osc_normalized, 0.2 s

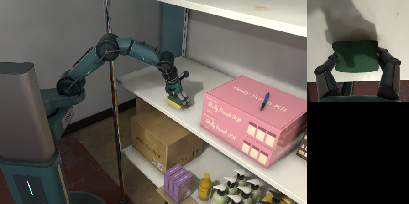R 211 -582 546, 27 -27 -93, -71 -71 0, 73, tips 0 -47 122, 10 40 123, -10 40 123. Camera -814 -567 1174, 84 8 -53, 10 -99 0

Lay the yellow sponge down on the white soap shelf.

[0.076, 0.081, -0.001, 0.000, 0.000, 0.000, -0.10, 0.000, 0.000, 0.000, 0.000, 0.000, 0.000, 0.000, 0.000, 0.000]
